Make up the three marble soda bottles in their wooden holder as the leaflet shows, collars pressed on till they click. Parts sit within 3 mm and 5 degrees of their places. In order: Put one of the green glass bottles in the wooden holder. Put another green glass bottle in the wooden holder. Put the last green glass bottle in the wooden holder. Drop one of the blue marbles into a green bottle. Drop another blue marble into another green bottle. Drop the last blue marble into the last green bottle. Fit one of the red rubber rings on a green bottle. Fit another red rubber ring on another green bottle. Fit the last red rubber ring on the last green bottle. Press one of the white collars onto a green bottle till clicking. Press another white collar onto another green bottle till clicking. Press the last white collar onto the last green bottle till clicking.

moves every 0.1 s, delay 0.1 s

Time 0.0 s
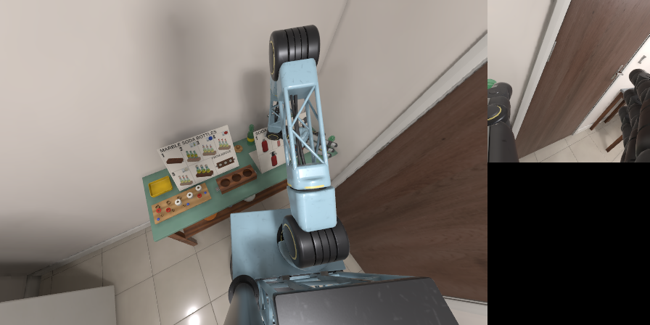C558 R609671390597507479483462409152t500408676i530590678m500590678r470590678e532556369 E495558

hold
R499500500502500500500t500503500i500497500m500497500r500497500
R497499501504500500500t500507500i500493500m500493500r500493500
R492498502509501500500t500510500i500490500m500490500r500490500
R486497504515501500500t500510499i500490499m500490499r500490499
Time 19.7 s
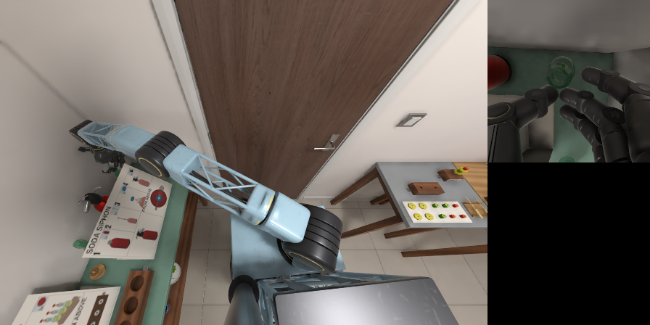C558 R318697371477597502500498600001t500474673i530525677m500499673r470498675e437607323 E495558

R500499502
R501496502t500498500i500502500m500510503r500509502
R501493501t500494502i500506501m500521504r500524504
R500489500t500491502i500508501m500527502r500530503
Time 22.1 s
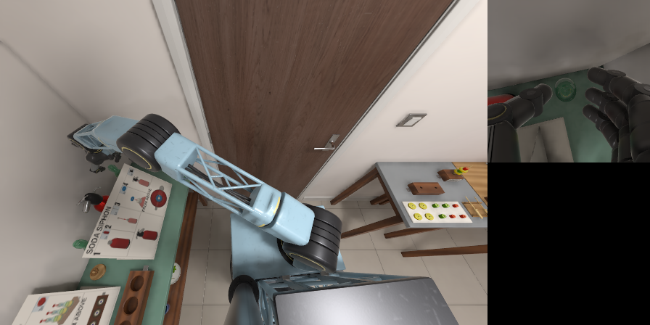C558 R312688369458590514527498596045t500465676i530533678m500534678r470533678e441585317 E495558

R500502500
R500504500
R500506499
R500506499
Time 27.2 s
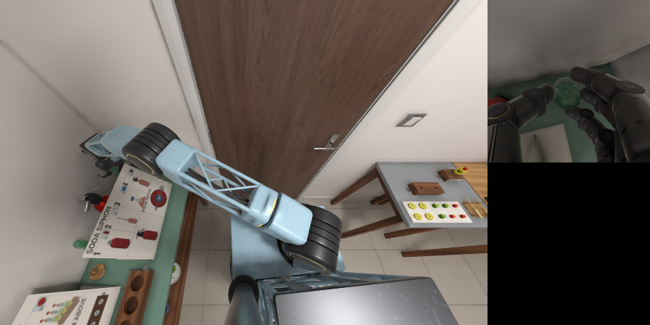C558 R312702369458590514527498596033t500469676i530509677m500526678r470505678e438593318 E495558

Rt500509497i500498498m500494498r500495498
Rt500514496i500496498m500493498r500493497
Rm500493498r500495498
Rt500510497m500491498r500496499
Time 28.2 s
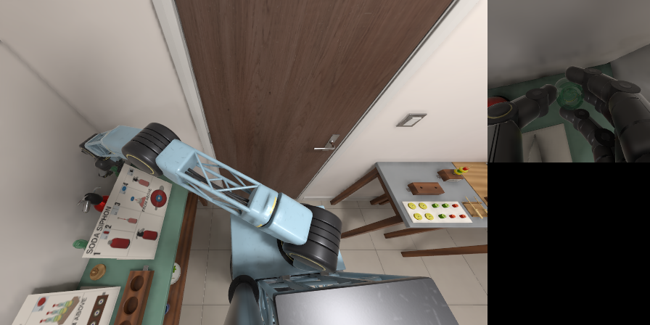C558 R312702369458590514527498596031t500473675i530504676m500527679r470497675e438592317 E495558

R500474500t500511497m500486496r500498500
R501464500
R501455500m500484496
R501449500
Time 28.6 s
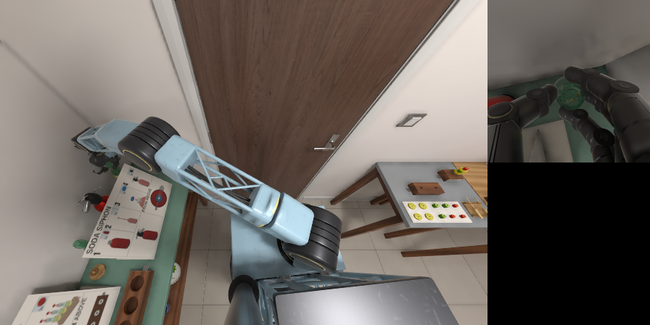C558 R312688369458590514527498596030t500474675i530502676m500528679r470496675e441584316 E495558

R501445498
R503445495
R506446490500499500500
R508448485500498500500
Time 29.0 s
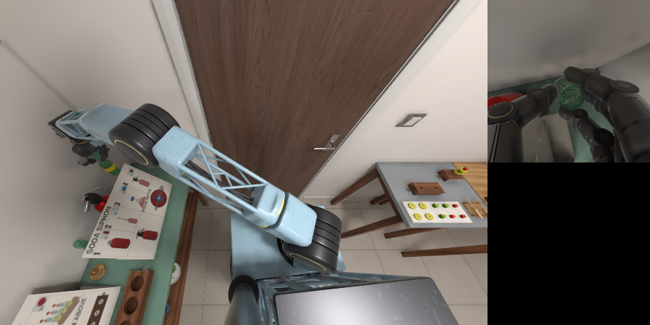C558 R313668367458590514526498596030t500474675i530502676m500528680r470495675e444575314 E495558

R512451479500498499500e517464491
R515455474500497499500i500499500m500483494e520462489
R518459470500497500500
R521464465499496500500
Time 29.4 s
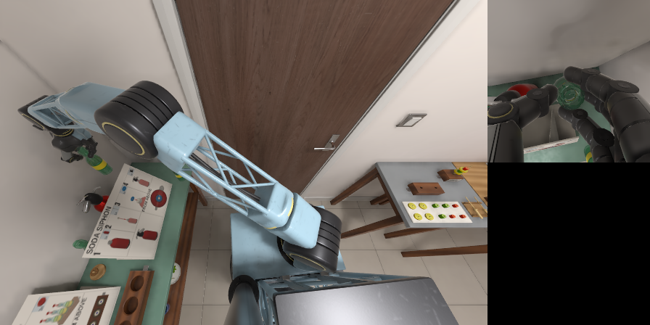C558 R320646356457590513522497597030t500474675i530502676m500527679r470495675e454554308 E495558

R522469460499496499500
R524474459500496499500
R525478458500495499500
R525479457500495499500
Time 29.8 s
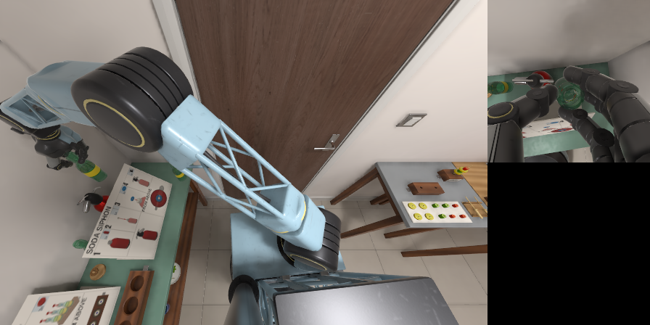C558 R328636341457590510517497599030t500474675i530502676m500527679r470495675e462542301 E495558

R525479457499495499500
R525479456499496499500
R525479456499496499500
R525479456500495500500
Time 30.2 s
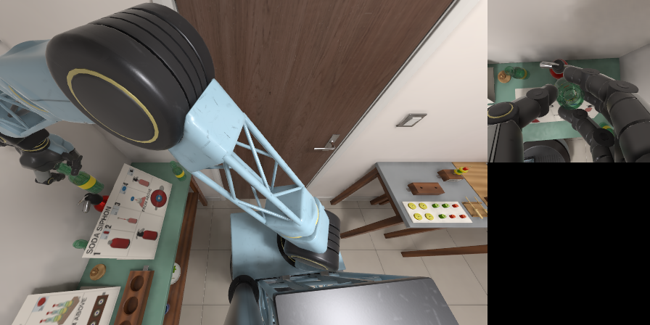C558 R340626319456590507509497600030t500474675i530502676m500527679r470495675e477526290 E495558

R525480457500495500500
R525479457499495499500
R524479457499495499500i500501501
R524480457500495499500
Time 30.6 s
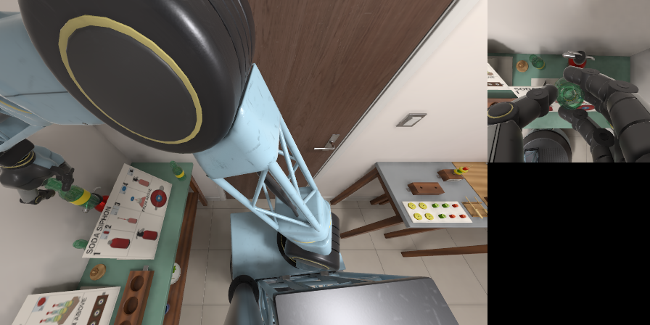C558 R351617300455589503502497600030t500474675i530502676m500527679r470495675e489517283 E495558

R524482456500495499500
R524483455499495499500
R523485453499495499500
R521487453500494499500
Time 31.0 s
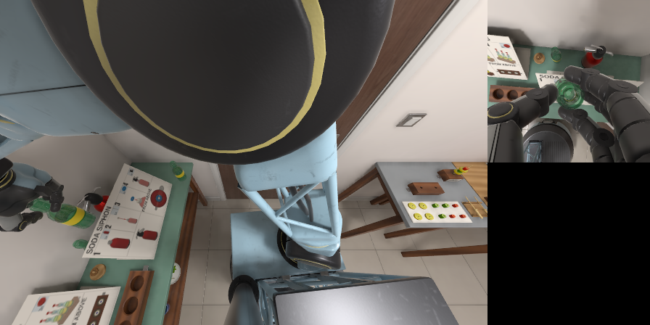C558 R359611283456590500496497600030t500474675i530502677m500527679r470495675e498512277 E495558

R520490452500493500500e519492493
R519492452500493500500e516494501
R519494452500493499500e513496504
R518496450499493499500e509497505
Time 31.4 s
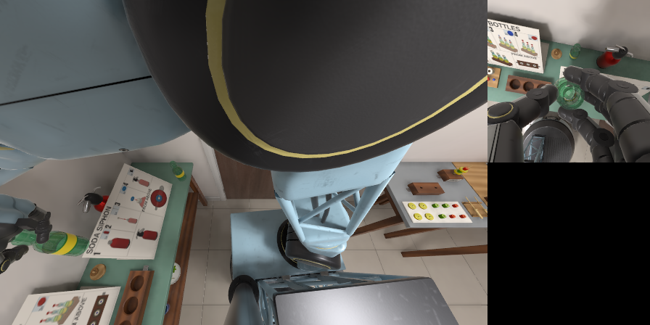C558 R368607262456590497486497599030t500474675i530502677m500527679r470495675e506508274 E495558

R516499449499493500500e506498503
R514500449499492500500e502500502
R514502449499492500500e498501501
R514503449500492500500e496501501
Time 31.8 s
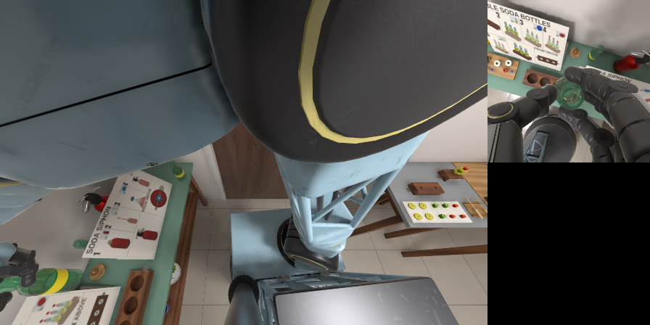C558 R374608239457590491475497597030t500474675i530502677m500527679r470495675e509507275 E495558

R514504450500492500500e494502499
R513504451499492500500e492503497
R511503455499493500500e492503497
R510502463500494500500e491503498
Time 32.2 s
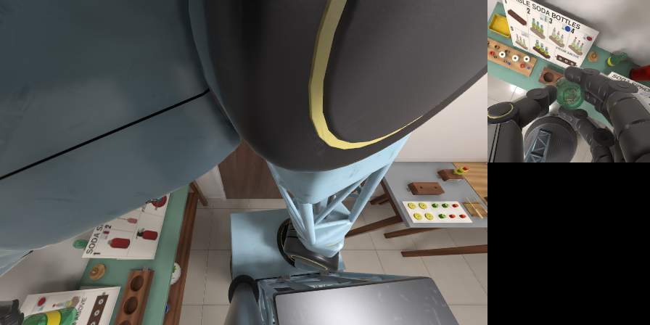C558 R380610215458590486463497593030t500474675i530502677m500527679r470495675e506508274 E495558

R508501472500495500500e493502498
R506501481499496500500
R503500490
R502499496i500499499m500483494
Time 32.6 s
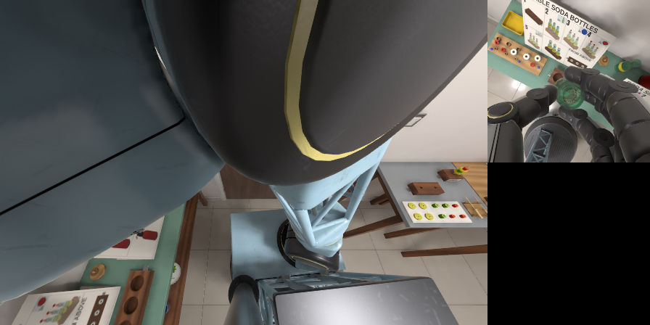C558 R383611206459590484458497591030t500474675i530502677m500527679r470495675e504509273 E495558

hold
R501499500
hold
hold
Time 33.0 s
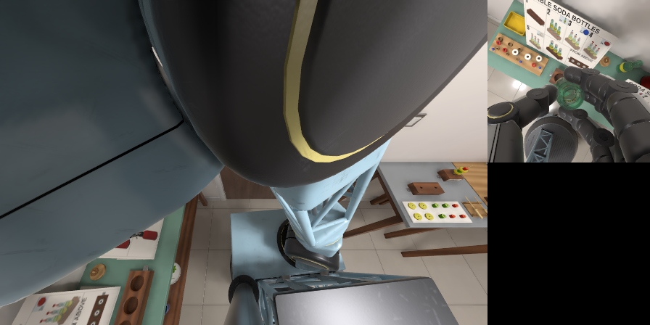C558 R383611206459590484458497591030t500474675i530502676m500527679r470495675e504509273 E495558

hold
R501501500
R501506500e500507500
R500510500e501512500
R500513501e501516499
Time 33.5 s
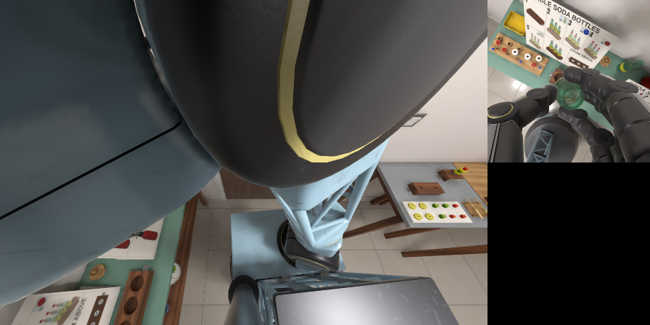C558 R383611206459590484458497591030t500474675i530502676m500527679r470495675e504510273 E495558

R501516500e501518500
R501521500e500521500
R501524500i500501501m500482494e499522500
R501524500e499521500
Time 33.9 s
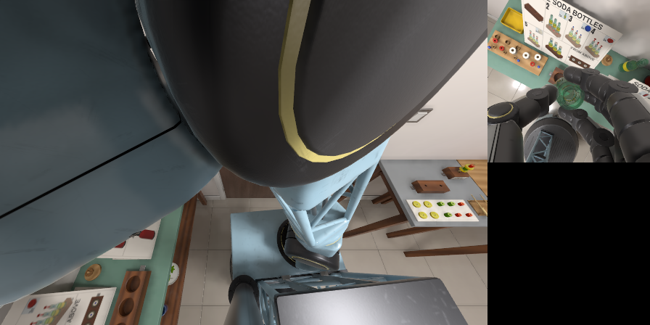C558 R383611206459590484458497591030t500474675i530502676m500527679r470495675e504509273 E495558

R501522500e499520500
R501518500e500520499
R500517500e501520499
R500518501e501520500
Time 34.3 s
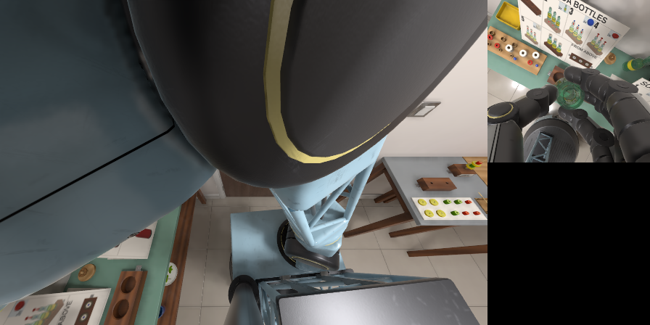C558 R383612206459590484458497591030t500474675i530502677m500527679r470495675e504510273 E495558

R501520501e500520500
R501520500e500520500
R501518500e500520500
R501517500e501520500
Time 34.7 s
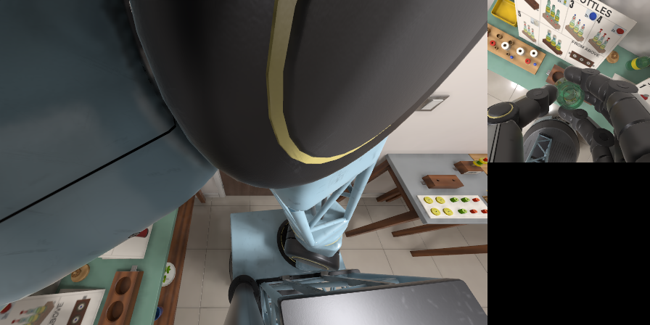C558 R383613206459590484458497591030t500474675i530502677m500527679r470495675e503510273 E495558

R500519500e500520499
R500519500e500520499
R501518500e500520500
R501518501e501520500
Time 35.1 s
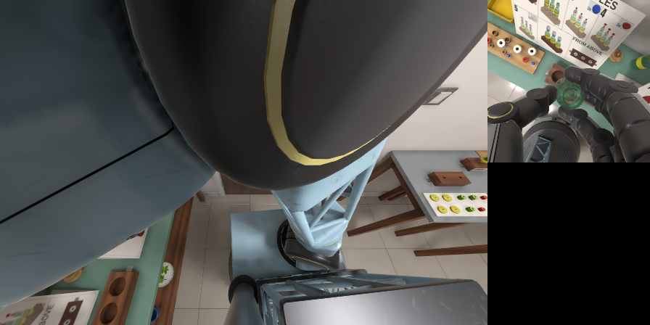C558 R383613206459590484458497591030t500474676i530502677m500527679r470495675e504510273 E495558

R501520500t500510497i500499499e500521500
R501519500e500521500
R500519500e500521500
R501520500e500521499
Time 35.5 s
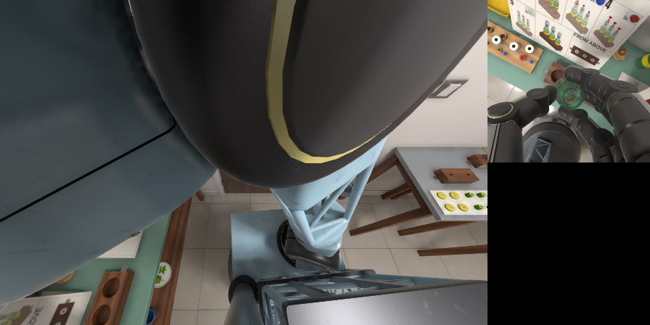C558 R383612206459590484458497591030t500473676i530502676m500527679r470495675e504510273 E495558

R501521500e500521499
R501520500e500521500
R501519500e500521500
R500518500e501521500
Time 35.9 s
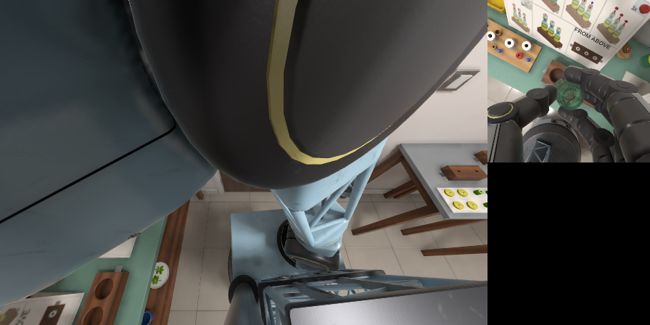C558 R383613206459590484458497591030t500473676i530502676m500527679r470495675e503511273 E495558

R500520500i500501501e500521500
R501520501e500521500
R501520501e501520500
R501518500e501520499
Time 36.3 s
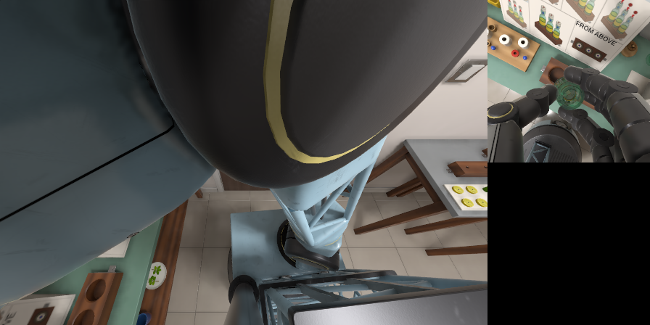C558 R383613206459590484458497591030t500473676i530502677m500527679r470495675e504510273 E495558

R501518500e501520499
R500517500e501520500
R500513500e502520500
R501509500e502515500
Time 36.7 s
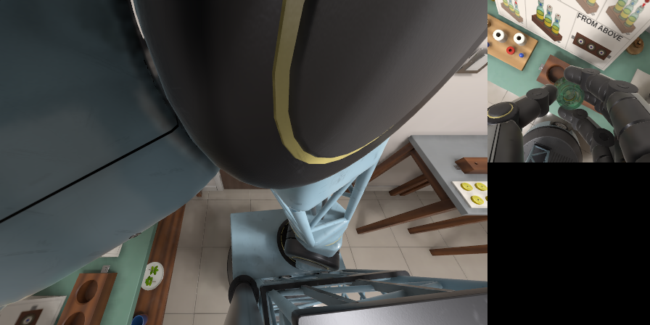C558 R383612206459590483458497591030t500473676i530502677m500527679r470495675e504510273 E495558

R501505500e500508500
Re499502500
hold
hold
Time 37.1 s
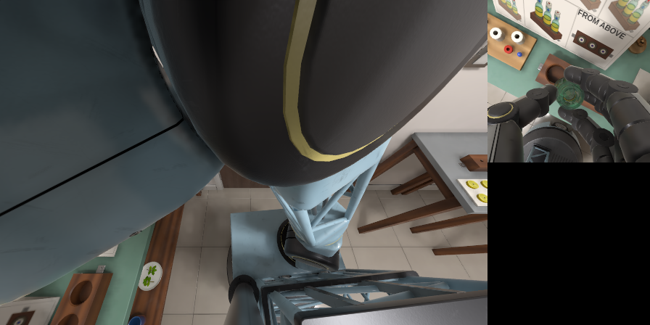C558 R383611206459590484458497591030t500473676i530502677m500527679r470495675e504509273 E495558

hold
R498500495
R495501490
R492501484
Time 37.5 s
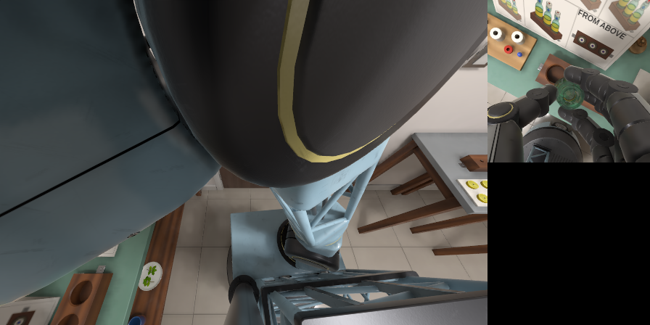C558 R382611204459590483458497591030t500473676i530502677m500527679r470495675e502510273 E495558

R490501481
R490501480
R491501482i500499499
R494503488
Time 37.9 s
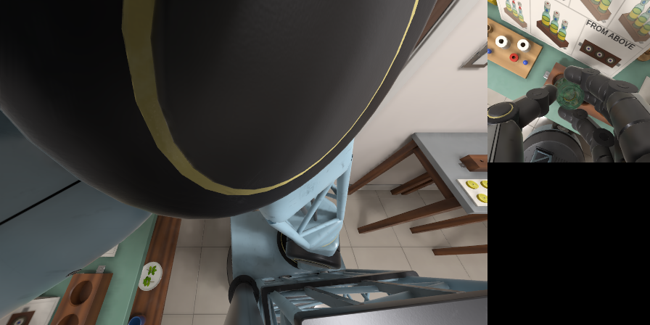C558 R378612196459590484458497591030t500473676i530502677m500527679r470495675e495513270 E495558

R497505494
hold
hold
R501499500
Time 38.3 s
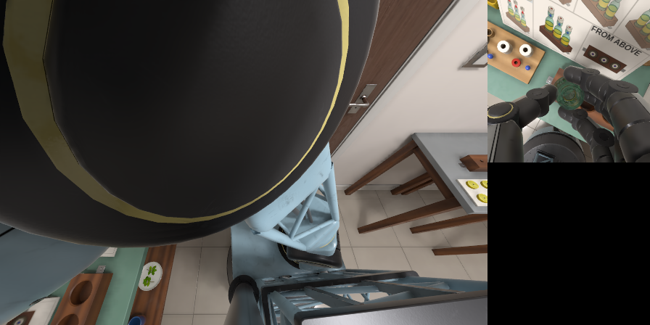C558 R376614194459590484458497591030t500473676i530502676m500527679r470495675e493514269 E495558

hold
R501499500
hold
R501500500
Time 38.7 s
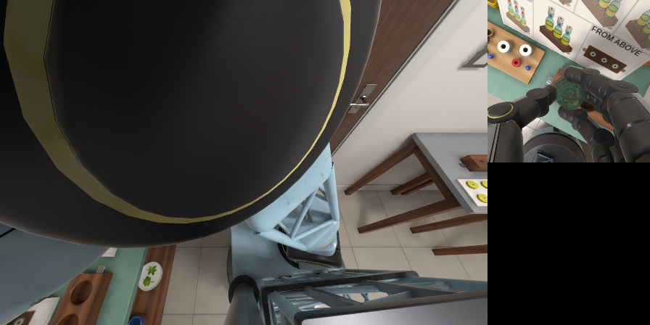C558 R376614194459590483458498591030t500473676i530502676m500527679r470495675e493514269 E495558

R501503500
R500504500i500501501
R500504500
R501505500
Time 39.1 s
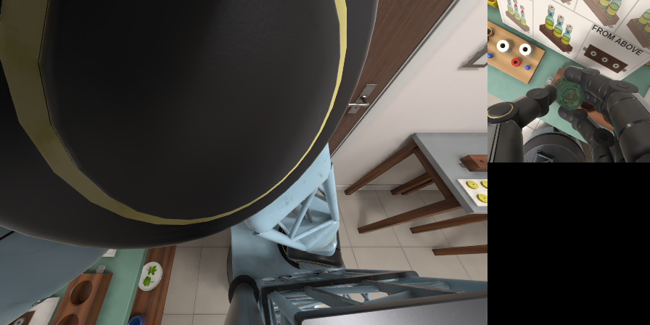C558 R376615194459590483458497591030t500473676i530502677m500527679r470495675e492514269 E495558

R501505500
R501505500
R500504500
R501504500
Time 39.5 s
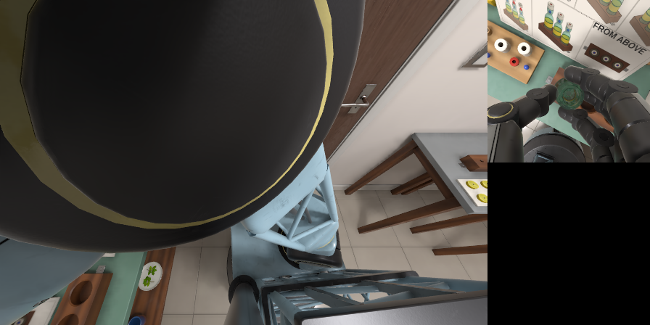C558 R376618194459590484458497591030t500473676i530502677m500527679r470495675e492514269 E495558

R501504500
R501504500
R500505500
R500505500
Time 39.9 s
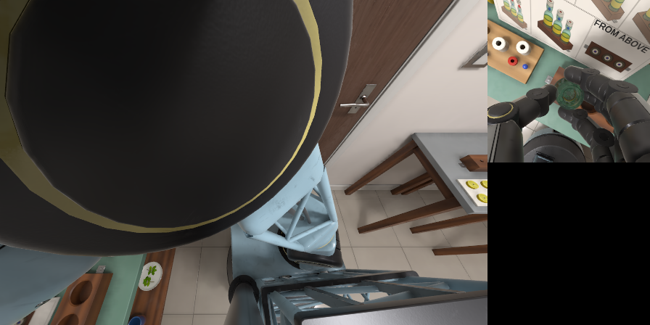C558 R376620194459590484458497591030t500473676i530502677m500527679r470495675e491515269 E495558

R501504500
R501504500
R501505501
R501505501
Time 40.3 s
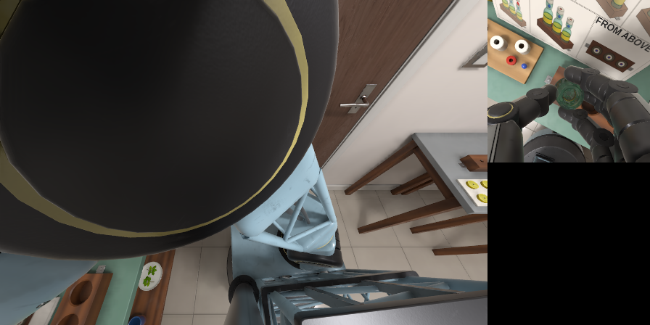C558 R376622193459590484458497591030t500473676i530502677m500527679r470495675e490515268 E495558

R501504500i500499500
R500499500
hold
hold
